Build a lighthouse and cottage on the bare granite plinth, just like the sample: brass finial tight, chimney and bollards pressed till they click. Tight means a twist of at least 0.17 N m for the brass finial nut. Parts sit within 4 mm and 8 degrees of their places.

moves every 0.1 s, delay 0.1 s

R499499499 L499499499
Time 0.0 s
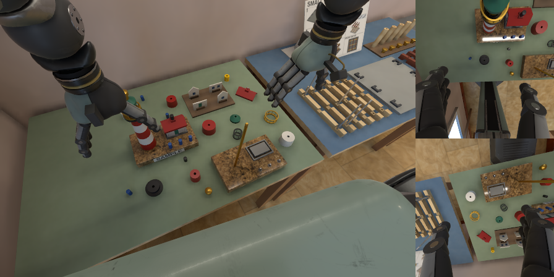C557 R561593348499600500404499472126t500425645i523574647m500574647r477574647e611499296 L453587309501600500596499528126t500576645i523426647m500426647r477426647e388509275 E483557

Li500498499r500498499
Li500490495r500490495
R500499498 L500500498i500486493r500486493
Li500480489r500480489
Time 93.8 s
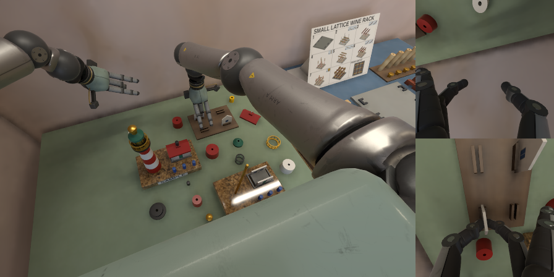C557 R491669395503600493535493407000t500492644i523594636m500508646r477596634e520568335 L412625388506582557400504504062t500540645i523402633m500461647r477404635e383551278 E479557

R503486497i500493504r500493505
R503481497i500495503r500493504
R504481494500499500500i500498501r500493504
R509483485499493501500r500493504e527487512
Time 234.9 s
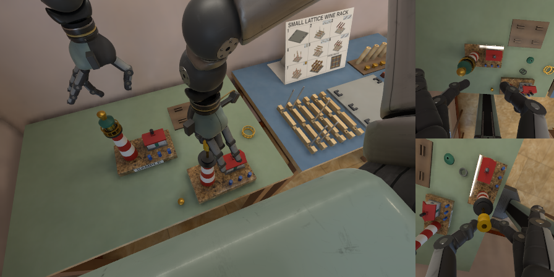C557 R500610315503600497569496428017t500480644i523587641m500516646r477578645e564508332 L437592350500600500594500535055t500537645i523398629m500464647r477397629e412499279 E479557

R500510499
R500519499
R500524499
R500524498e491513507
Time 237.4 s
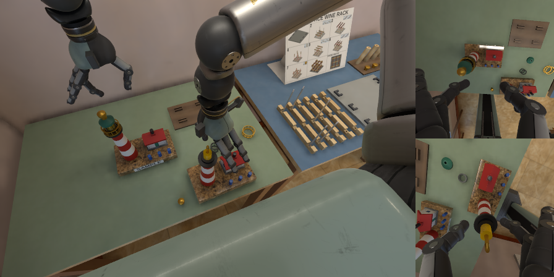C557 R508624325503600497570496429064t500458645i523600631m500539647r477600631e572518336 L437592350500600500594500535055t500537645i523398629m500464647r477397629e412499279 E479557

R533539538t500497500e530535504
R532539539i500501499e530540503
R532539539e529539500
R532538540501501500500e523534498
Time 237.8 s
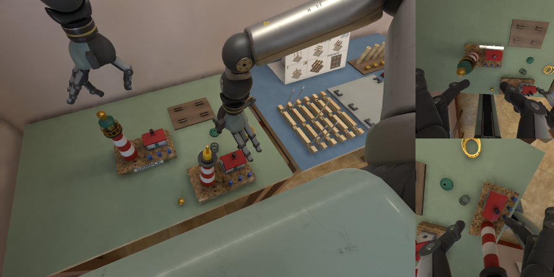C557 R521640340503600497571496429073t500454645i523602629m500545647r477603629e582530337 L437592350500600500594500535055t500537645i523398629m500464647r477397629e412499279 E479557

R532537541e517533498
R531536541e513533498
R531536540e509531498 Le502502502
R529533537
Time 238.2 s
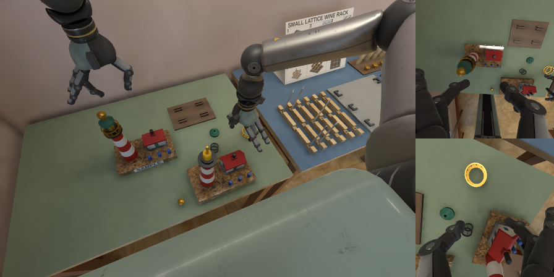C557 R537659360503600497570496429074t500454645i523603629m500545647r477603629e591548335 L437593350500600500594500535055t500537645i523398629m500464647r477397629e412499279 E479557

R525527532
R517519522
R509511513
R503504505
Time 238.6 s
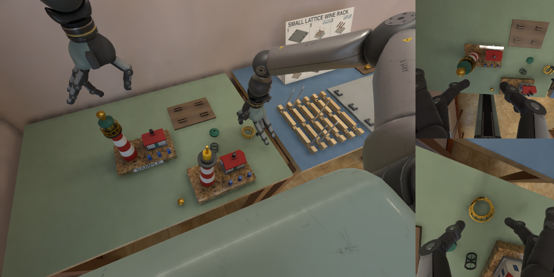C557 R547670373503600497570496429074t500454645i523603629m500545647r477603629e590553335 L436592350500600500594500535055t500537645i523398629m500464647r477397629e412499278 E479557

R501501501500501500500
R500499500
hold
hold
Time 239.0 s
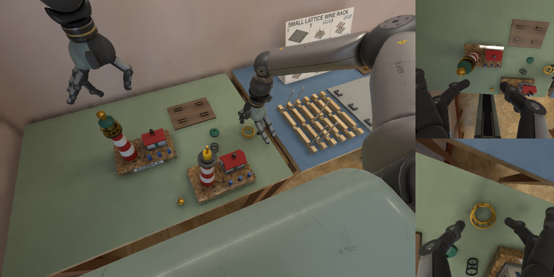C557 R548671374503600497570496428074t500454645i523603629m500545647r477603629e590554336 L436592350500600500594500535055t500537645i523398629m500464647r477397629e412499279 E479557

hold
hold
hold
R499498498
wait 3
R499506499t500503500m500497500
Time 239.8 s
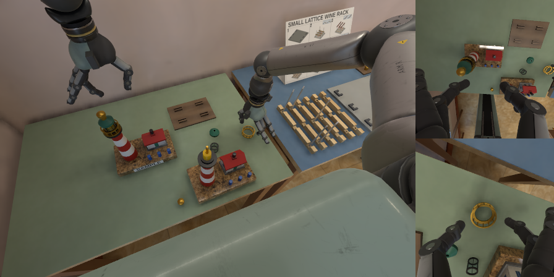C557 R548671374503600497570496428074t500454645i523603629m500545647r477603629e590553336 L437592350500600500594500535055t500537645i523398629m500464647r477397629e412499279 E479557

R498514498t500506500i500499501m500492499r500499501
R499516498t500501500i500501500m500499500r500499500
R499513499t500503500i500500501m500495500
Rt500499500m500502500r500501499
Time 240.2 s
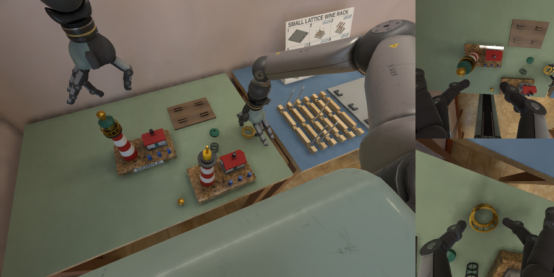C557 R547676374503600497570496428066t500457645i523603629m500541647r477601631e588557336 L436592350500600500594500535055t500537645i523398629m500464647r477397629e412499279 E479557

R500501498i500499500r500504496
Rr500504496
Ri500501499r500504496
Rt500502500m500498500r500502498
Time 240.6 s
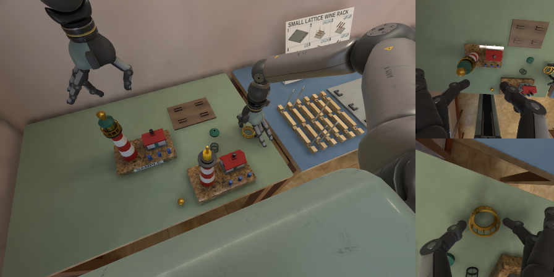C557 R547678374503600497570496428068t500456645i523602629m500542646r477600632e588557337 L437592350500600500594500535055t500537645i523398629m500464647r477397629e412499279 E479557

R499499499500499500500t500505500m500495500r500503497
hold
Rt500505500m500495500
Rt500505500m500495500
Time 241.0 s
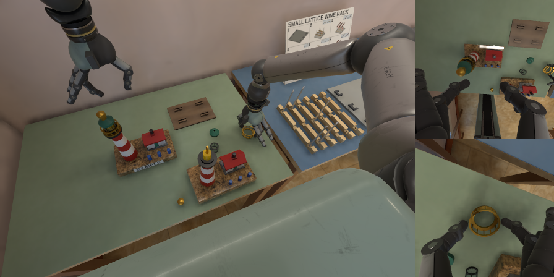C557 R547678374503600497570496429060t500460645i523603629m500538646r477599632e588557336 L436592350500600500594500535055t500537645i523398629m500464647r477397629e412499279 E479557

Rt500503500i500499501r500503497
Rt500506499i500496503m500491499r500501499
Rt500509499i500494505m500486498r500497502
Ri500494505r500495504
Rt500510499i500494505m500487498r500495504
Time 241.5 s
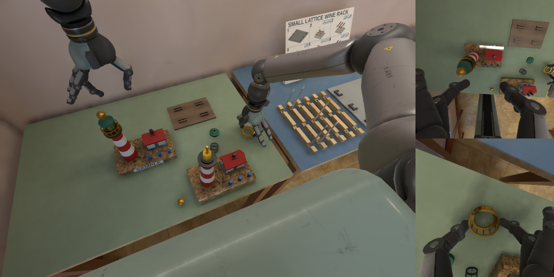C557 R547678374503600497570496429052t500463645i523598633m500533647r477594637e588557336 L437592350500600500594500535055t500537645i523398629m500464647r477397629e412499279 E479557

R499497498t500508499i500494505m500489498r500496502
R499492498t500506499i500493505m500492499r500498501
R499486498t500504499i500493504m500494499r500500499
R498476496i500495503m500495499r500498501
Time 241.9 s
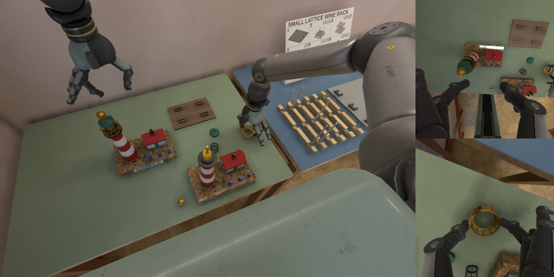C557 R547676374503600497570496429052t500464645i523592638m500534647r477590639e588557336 L437592350500600500594500535055t500537645i523398629m500464647r477397629e412499278 E479557

R496467492500499500500t500503500i500498501m500496499r500499500
R490457485500496500500i500502499r500501499
R484451476500493500500t500504500m500493499
R480450470500492500500t500506499i500500501m500490498r500499500e506475496
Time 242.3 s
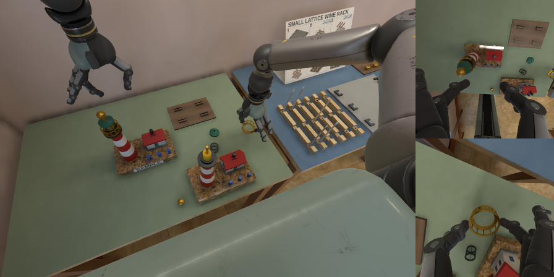C557 R543658368503600498574497433054t500463645i523590639m500534647r477590638e594548334 L436592350500600500594500535055t500537645i523398629m500464647r477397629e412499278 E479557

R477451467500491500500t500507499i500496503r500496503e500475498
R476453466500491500500t500506499i500495503r500495503
R475452465499491500500i500499500m500492499
R474452465499492499500t500505499i500501499m500493499e487468501
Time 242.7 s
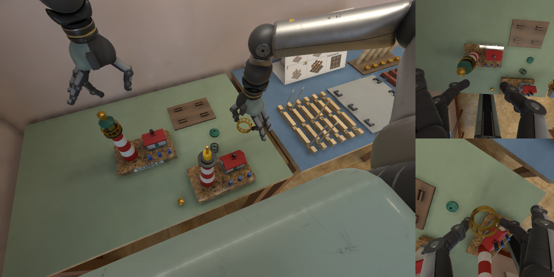C557 R533638354502600499582497443053t500464645i523586641m500534646r477586641e595538332 L436593350500600500594500535055t500537645i523398629m500464647r477397629e412499279 E479557

R473453466499493499500t500504499i500500499m500494499r500501500e481458500
R473453466499493500500i500500499r500503499e480457497
R472454465499493500500i500501499m500494499r500503498e478457495
R470457464499493500500t500505499m500493499e474460495
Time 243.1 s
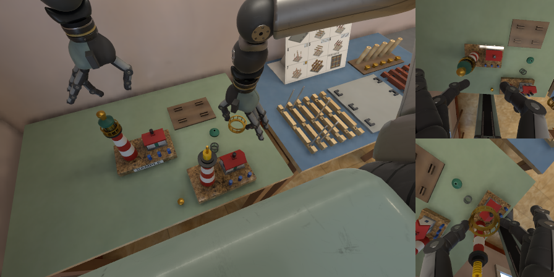C557 R521618340503600499588497452053t500463645i523587640m500534646r477588640e588520331 L437592350500600500594500535055t500537645i523398629m500464647r477397629e412499279 E479557

R468460462499492500500i500501500m500492499r500499500e471465495
R465466460499490500500t500506500i500498502m500491499r500498501
R464474459499489500500i500496502r500497502
R468486464499490500500i500496502m500492499r500497502
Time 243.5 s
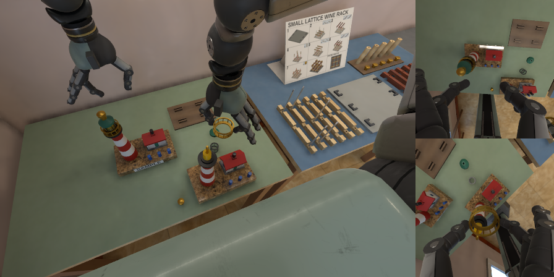C557 R507603324503600499594497465053t500463645i523587641m500534647r477586641e575507329 L437592350500600500594500535055t500537645i523398629m500464647r477397629e412499279 E479557

R475498471499491500500
R485514483t500504499i500502499m500494499r500501500
R494526492500498500500t500503499i500504498m500495499r500504498
R499532497t500502499i500507496m500496499r500506496e486516511
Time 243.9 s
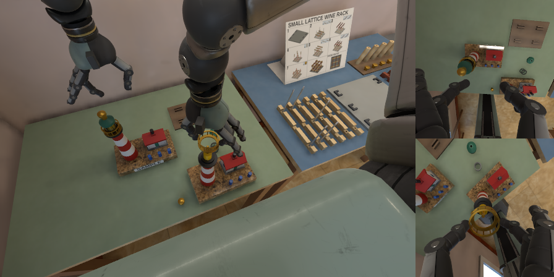C557 R500608316504600499596496473053t500463645i523586641m500534647r477586641e564508332 L437592350500600500594500535055t500537645i523398629m500464647r477397629e412499279 E479557

R500532499i500507496r500506496e490517511
R500526499t500505499i500505497m500493499e493516509
R500518498t500507499i500499500m500490498r500499500
R500508498t500509499i500494503m500488498r500494504
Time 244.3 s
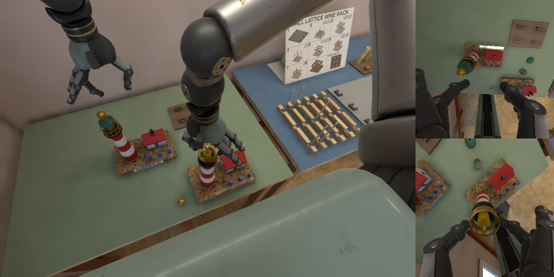C557 R500620315504600499596496473053t500463645i523592638m500534646r477591638e560514336 L437592350500600500594500535055t500537645i523398629m500464647r477397629e412499279 E479557

R500501499500500501500t500508499i500493504r500493504
Rt500507499i500494504m500490498r500493504
Rt500506500i500495503m500491499r500494503
Rt500505499m500493499r500497502
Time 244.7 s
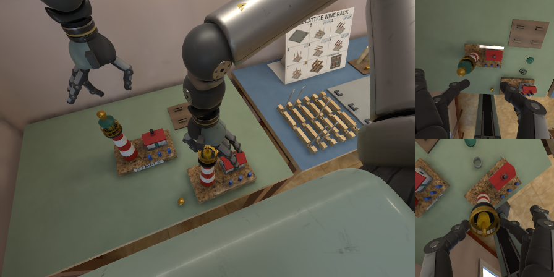C557 R500620316503600499596497473052t500464645i523584642m500534646r477583642e561514336 L437592350500600500594500535055t500537645i523398629m500464647r477397629e412499279 E479557

Rt500504499i500501500m500494499r500501500
Ri500504498r500504498
Ri500505497m500494499r500505497
Rt500505500m500492499
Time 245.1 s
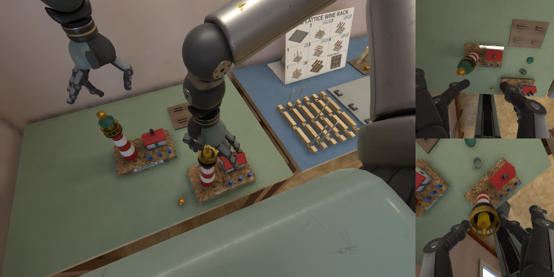C557 R500620316503600499596497473053t500464645i523585642m500534646r477585642e561514336 L437592350500600500594500535055t500537645i523398629m500464647r477397629e412499279 E479557

Rt500506500i500501499m500491499r500501499
Ri500498501r500498501
R500500499498500500500t500506499i500496502r500496502
R499502501494500500500t500505499i500497502m500493499r500498502
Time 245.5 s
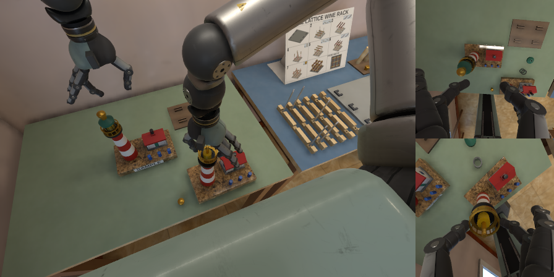C557 R500620316503600498596496473053t500464645i523586641m500534647r477585641e561514336 L437592350500600500594500535055t500537645i523398629m500464647r477397629e412499279 E479557

R500504503492500500500t500503499i500500501m500495499r500501500
R500504502494500500500i500504498r500504498
R500503499i500505497r500505497
R500501496t500504500i500505497m500493499r500505497
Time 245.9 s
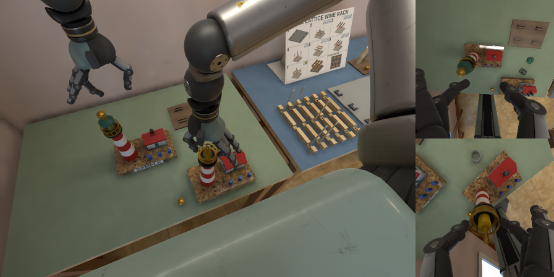C557 R500622316503599489596494473053t500463645i523587640m500534647r477587640e563517337 L437592350500600500594500535055t500537645i523398629m500464647r477397629e412499279 E479557

R499501496501500500500t500506499i500501499m500491498r500501499
R499501497502500500500t500507499i500497502m500490498r500498501
R500502498503500500500r500497502
R500503498505500499500t500506499i500496502m500492499r500495502
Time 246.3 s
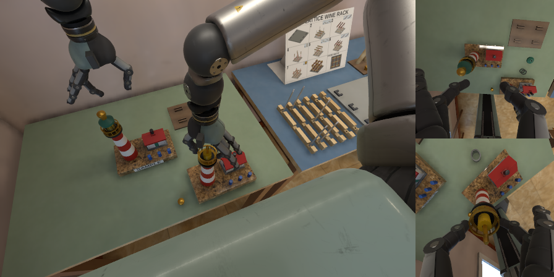C557 R500623316503600492596495473053t500463645i523587641m500534646r477588640e562518337 L437592350500600500594500535055t500537645i523398629m500464647r477397629e412499279 E479557

R500503497505500498500r500496502
R499503497505500498500t500505499m500493499r500498501
R499502498504500499500
R500501498i500501499r500501499
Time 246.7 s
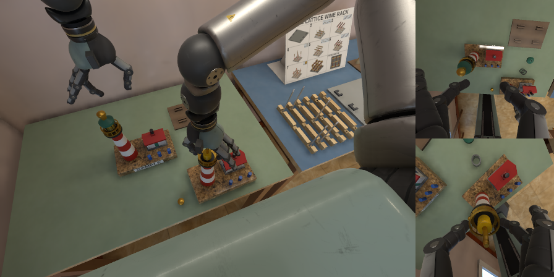C557 R500625315505600499596494473053t500464645i523585642m500534646r477585642e557517338 L437592350500600500594500535055t500537645i523398629m500464647r477397629e412499279 E479557

Ri500502499m500493499r500502499
Rt500505500
hold
hold
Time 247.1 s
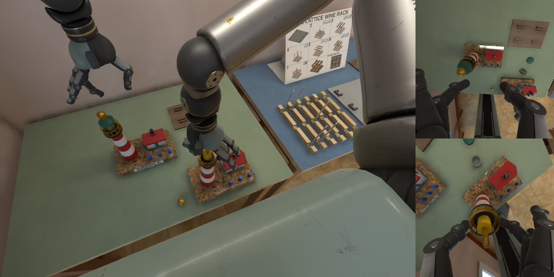C557 R500625315505600499596494473053t500463645i523587641m500534647r477587641e557517337 L437592350500600500594500535055t500537645i523398629m500464647r477397629e412499279 E479557

hold
R500500499
Rt500504499i500501500m500494499
Ri500502499r500501499
Rm500495499r500502499
Ri500502498m500494499r500503498
Ri500501499r500502499
Rt500502500m500497500r500499500
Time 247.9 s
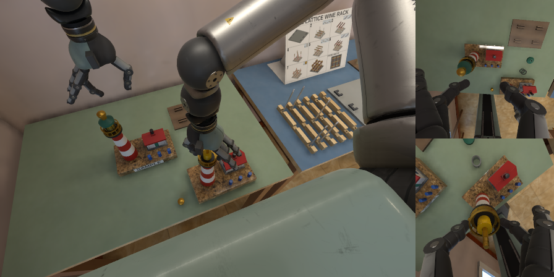C557 R500625315505600499596494473055t500463645i523589640m500535647r477588640e557517338 L437592350500600500594500535055t500537645i523398629m500464647r477397629e412499279 E479557

Rt500499500i500499501m500499500r500498501
Rm500501500
Rt500499500
Rt500499500m500501500
Rt500498500m500502500
R500495498t500493500i500503498m500506500r500503498
R500489499t500491500i500508494m500509500r500509494
R501486502i500511492r500510493
R502486505i500511492r500511492
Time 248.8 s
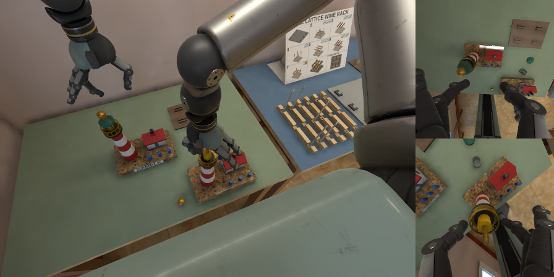C557 R500623315505600499596495473065t500458645i523590638m500540647r477590639e558516337 L437592350500600500594500535055t500537645i523398629m500464647r477397629e412499279 E479557

R505496515500499500500t500498500i500508494r500508494
R508509527500497500500e512506502
R509525534500489500500e510514506
R510538536500478501500i500501499r500501499e506522508
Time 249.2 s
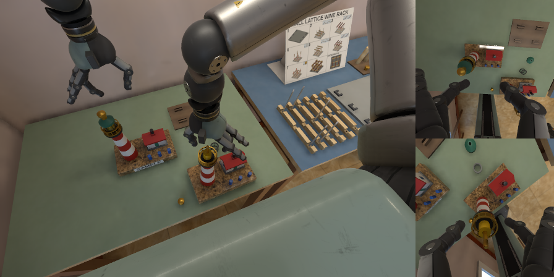C557 R502623325505600499597495477073t500454645i523602630m500545647r477602630e563517337 L437592350500600500594500535055t500537645i523398629m500464647r477397629e412499279 E479557

R509548534500472501500
R507550531501471501500
R506553529501473501500e501544511
R504553528500476501500e504552510
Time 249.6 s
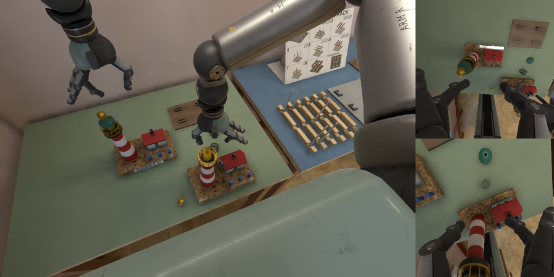C557 R506644339504600501598496517073t500454645i523601630m500545647r477602629e564532341 L437593350500600500594500535055t500537645i523398629m500464647r477397629e412499279 E479557

R503551526500480500500e502553507
R502545523501483500500e498543504
R501533515501487501500e496525502
R500519509501492501500e495512501
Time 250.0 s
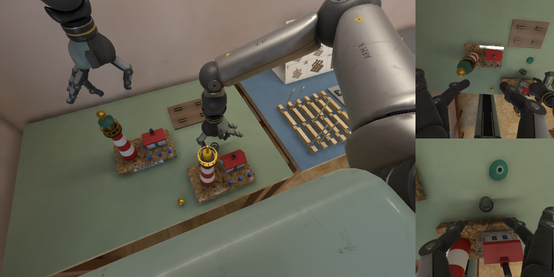C557 R508665350504600501590496544073t500454645i523601630m500545647r477602629e564549343 L437592350500600500594500535055t500537645i523398629m500464647r477397629e412499278 E479557

R500509503
R500504501500499500500
hold
hold
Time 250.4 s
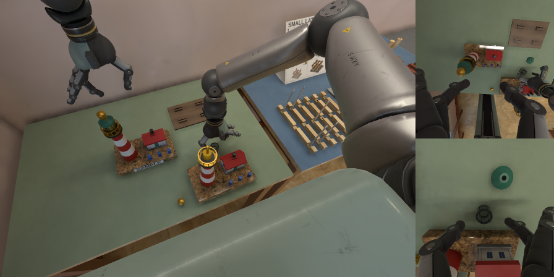C557 R508669353504600501587496549073t500454645i523601630m500545647r477602629e563550344 L437592350500600500594500535055t500537645i523398629m500464647r477397629e412499279 E479557

R499507499t500501500m500499500e500510499
R500515499t500504500m500496500e502521499
R501517498t500508500m500492500
R500514499t500510500m500490500
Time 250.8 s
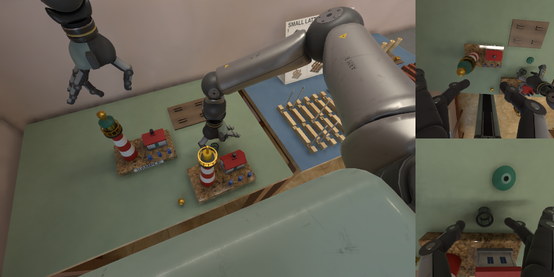C557 R508674353504600501587496549070t500455645i523601630m500543647r477602629e564556343 L437592350500600500594500535055t500537645i523398629m500464647r477397629e412499279 E479557

R499508499m500493500
Rt500506500i500500499m500491499r500499501
Rt500501500i500501499m500499500r500501500
Rt500503500m500497500
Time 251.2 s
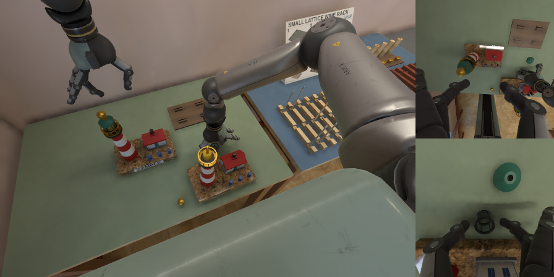C557 R508677352504600501587496549052t500463645i523600631m500533646r477602630e563558343 L437592350500600500594500535055t500537645i523398629m500464647r477397629e412499279 E479557

Rt500503500m500496500
Rt500512498i500501499m500483496r500497503
Rt500501500i500503497m500499500r500501499
R500499499500499500500t500503500m500499501r500501499
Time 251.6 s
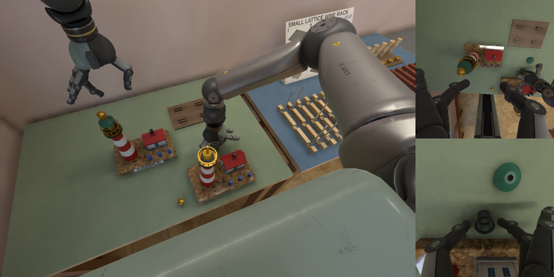C557 R508677353503600501587496549038t500469644i523599632m500525645r477601631e563558343 L437592350500600500594500535055t500537645i523398629m500464647r477397629e412499279 E479557

Rt500503501m500501502
Ri500503497m500497501
Rt500505500m500495500
Rt500505500m500495500
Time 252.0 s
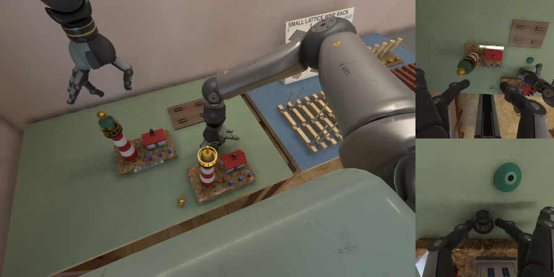C557 R508677353503600501587496549036t500471645i523599632m500525647r477602629e563558343 L437592350500600500594500535055t500537645i523398629m500464647r477397629e412499279 E479557

Rt500505500
Rt500504499i500503497m500494498r500499501
Rt500507498i500499500m500488496r500495504
Rt500509497i500496503m500484495r500494505
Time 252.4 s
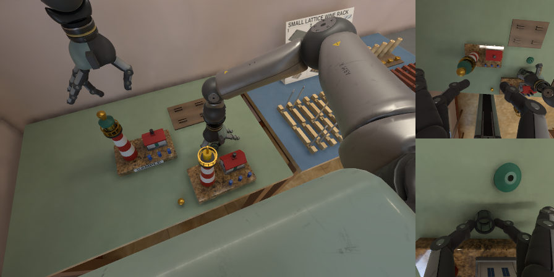C557 R508677353503600501587496549033t500474645i523599633m500524647r477602629e563558343 L437592350500600500594500535055t500537645i523398629m500464647r477397629e412499279 E479557

R500498499i500495504m500486495r500494505
R500492499t500510497i500496503m500485495r500494505
R500484499i500497502r500494505
R500473498r500493505
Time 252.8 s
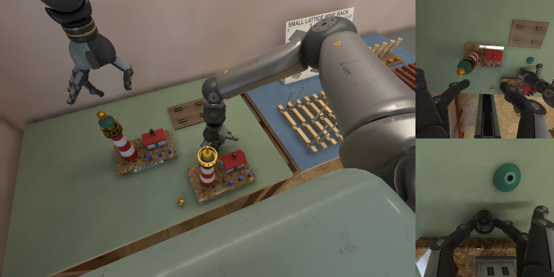C557 R508675353503600501587496549030t500474645i523591639m500522646r477595635e564556343 L437592350500600500594500535055t500537645i523398629m500464647r477397629e412499279 E479557

R499463495
R496450491500499500500
R495441486i500502499r500497502
R493439480500498500500r500496502
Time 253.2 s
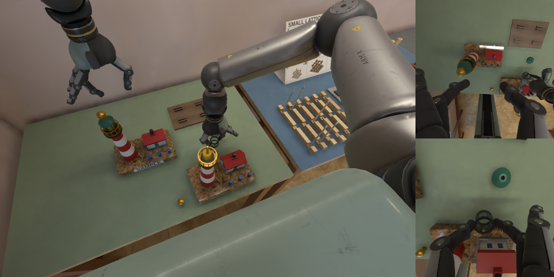C557 R507657350503600502587497550030t500474645i523587642m500522646r477589640e568545342 L437592350500600500594500535055t500537645i523398629m500464647r477397629e412499279 E479557

R491439475500497500500e498461495
R490439473e495454493
R491439474r500496502e492447488
R492439474e495449485
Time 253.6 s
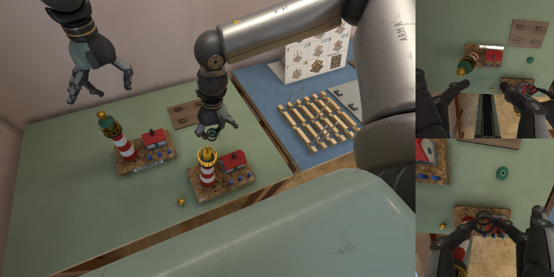C557 R503631340502600502585497552030t500474645i523589640m500522646r477585642e568525339 L437592350500600500594500535055t500537645i523398629m500464647r477397629e412499279 E479557

R493441472r500495502e495450481
R494447465499501499500e495455480
R495457459499502499500e495466483
R496475460499502500500r500497501e494482490
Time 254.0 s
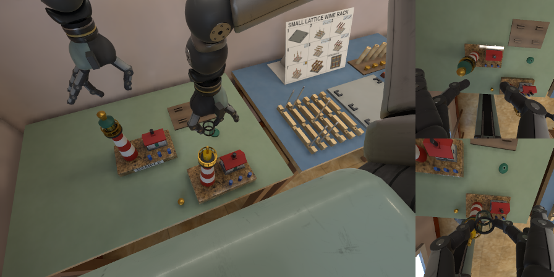C557 R501609330503600502586497552030t500474645i523589640m500522646r477580644e568509333 L437592350500600500594500535055t500537645i523398629m500464647r477397629e412499279 E479557

R498492466499502500500e492493497
R499511480e490504504
R499523491
R499524497
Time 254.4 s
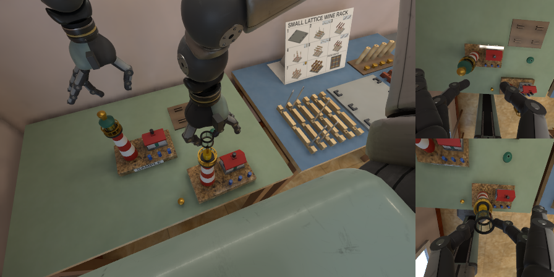C557 R500606317503600501587497549030t500474645i523589640m500522646r477578645e563506332 L437593350500600500594500535055t500537645i523398629m500464647r477397629e412499279 E479557

R500519498
R500510498
hold
hold
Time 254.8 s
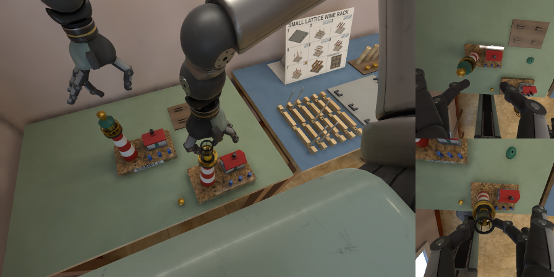C557 R500613316503600501587497549030t500474645i523589640m500522646r477578645e562510333 L437593350500600500594500535055t500537645i523398629m500464647r477397629e412499279 E479557

hold
hold
hold
hold
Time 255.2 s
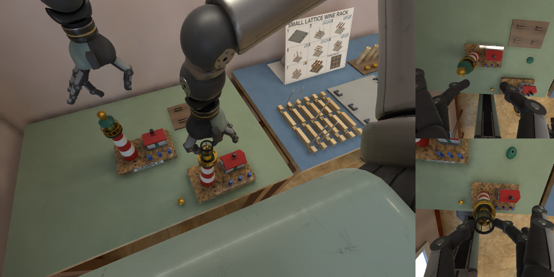C557 R500613316503600501587497549030t500474645i523589640m500522646r477578645e562510334 L437593350500600500594500535055t500537645i523398629m500464647r477397629e412499279 E479557

hold
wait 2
R501501499
R502504499
R501505498
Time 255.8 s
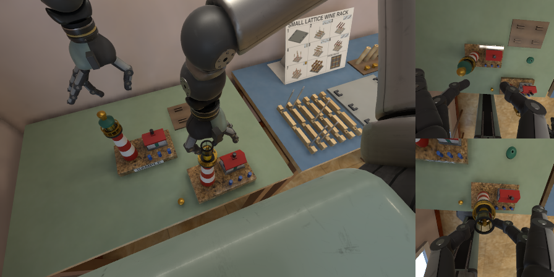C557 R500614316503600501587497549030t500474645i523589640m500522646r477578645e562510334 L437593350500600500594500535055t500537645i523398629m500464647r477397629e412499279 E479557

R500505499
R500505499
R500504499
R500504498
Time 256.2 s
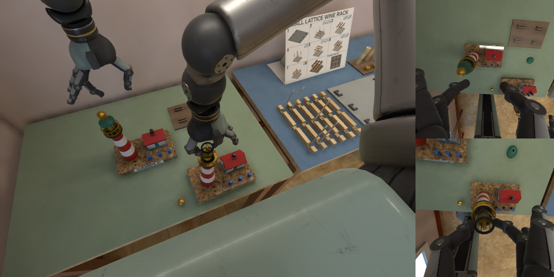C557 R500617316503600501587497549030t500474645i523589640m500522646r477578645e561512335 L437593350500600500594500535055t500537645i523398629m500464647r477397629e412499279 E479557

R500505498
R500506499
R500505499
R500505499
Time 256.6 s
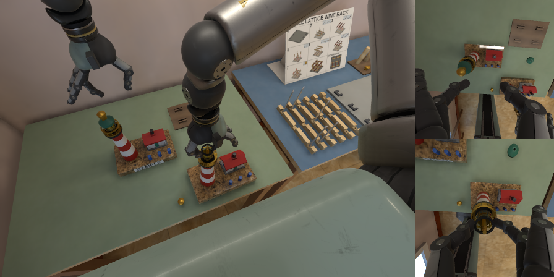C557 R500619316503600501587497549030t500474645i523589640m500522646r477578645e560513336 L437593350500600500594500535055t500537645i523398629m500464647r477397629e412499279 E479557

R500505498
R500505498
R500504499
R500502499
